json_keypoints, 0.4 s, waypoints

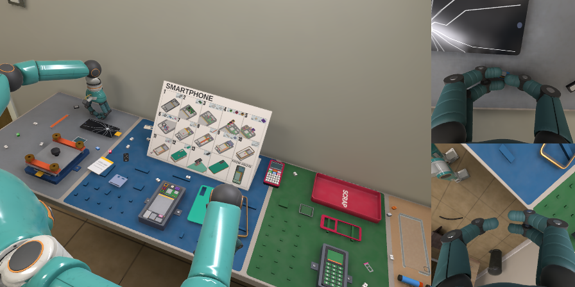R 433 -397 110, 1 0 -100, 93 -37 1, 14, tips 0 -16 130, 12 15 131, -12 15 130. L 592 465 1, -2 1 -100, -40 92 2, 1, tips 0 10 130, 12 -10 131, -12 -5 130. Base. Camera 58 -652 881, 59 48 -65, 69 -72 9
{"right": {"points": [431.0, -397.4, 229.7, 416.9, -390.7, 109.6, 448.2, -403.2, 109.9], "thumb": [0.0, -15.7, 129.6], "index": [11.5, 15.4, 131.1], "middle": [-11.5, 14.7, 130.3]}, "left": {"points": [594.2, 464.0, 121.0, 587.7, 474.8, 1.3, 595.9, 456.0, 0.9], "thumb": [0.0, 10.5, 129.9], "index": [11.5, -9.7, 131.0], "middle": [-11.5, -4.5, 130.5]}, "base": [0.0, 0.0, 0.000]}

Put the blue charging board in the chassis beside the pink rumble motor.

{"right": {"points": [431.4, -397.3, 229.5, 417.2, -390.6, 109.4, 448.4, -403.1, 109.7], "thumb": [0.0, -15.9, 129.7], "index": [11.5, 15.5, 131.1], "middle": [-11.5, 14.9, 130.2]}, "left": {"points": [594.2, 464.0, 131.3, 587.8, 474.5, 11.6, 595.8, 456.2, 11.2], "thumb": [0.0, 7.9, 127.7], "index": [11.5, -7.2, 128.9], "middle": [-11.5, -2.7, 129.6]}, "base": [0.1, -0.1, 0.000]}
